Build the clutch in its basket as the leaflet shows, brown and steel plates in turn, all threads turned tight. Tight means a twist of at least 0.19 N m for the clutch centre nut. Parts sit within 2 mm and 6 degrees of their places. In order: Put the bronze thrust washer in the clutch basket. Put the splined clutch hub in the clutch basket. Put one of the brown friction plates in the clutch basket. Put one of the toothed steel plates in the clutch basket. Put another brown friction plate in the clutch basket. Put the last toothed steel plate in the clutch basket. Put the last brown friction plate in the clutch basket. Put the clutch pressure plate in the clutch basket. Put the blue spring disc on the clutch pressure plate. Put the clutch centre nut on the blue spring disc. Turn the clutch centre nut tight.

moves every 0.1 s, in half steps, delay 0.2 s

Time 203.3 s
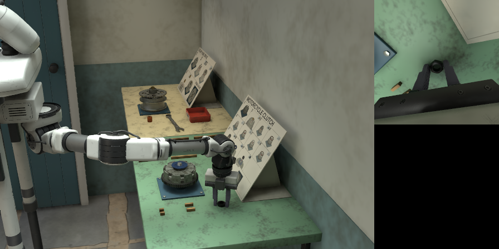C522 R526710579500600501597501477025e443638547

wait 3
R500484500500496498500
R498466500500492498500
R496464503500482500500
R495472505500470500500e500484502
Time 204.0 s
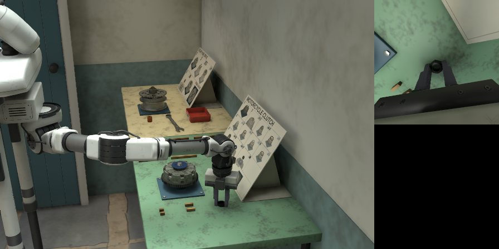C522 R526709579500600501598500478025e443637547

R495482507498464500500e498486502
R493484505498462500500e498494498
R493486505500462500500e497496496
R493488505500462500500e495492497
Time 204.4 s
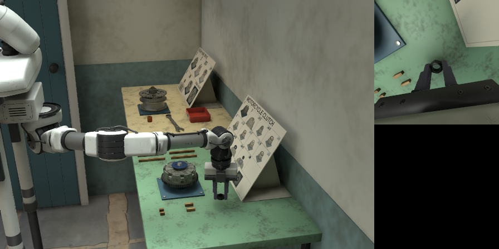C522 R525703580500600500600500498025e442634546

R493488507500462500500
R493488507500462500500
R493490507500462502500
R493490507500462502500
